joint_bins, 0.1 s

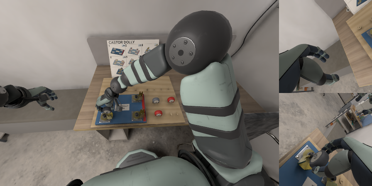R joints 145 -12 29 107 -21 -12 -43, 405 106 134, 0 0 -100, 17 99 0, 43, tips 13 12 105, 20 67 105, 5 67 105, -8 36 47. L joints 168 59 44 130 76 -7 -18, 417 303 250, 0 0 -100, -98 -18 0, 45, tips 12 -10 105, 19 -68 105, 5 -68 106, -8 -34 55. Torso joints 617. Base. Camera 126 -14 594, 60 -14 -79, -22 -97 0

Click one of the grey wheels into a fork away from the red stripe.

128 128 128 128 128 128 128 87 128 129 128 127 127 129 128 128 128 128 128 128 128 128 128 128 128 128 128 142 128 128 128 128 128 128 128 128 128 128 128 128 128 128 128 128
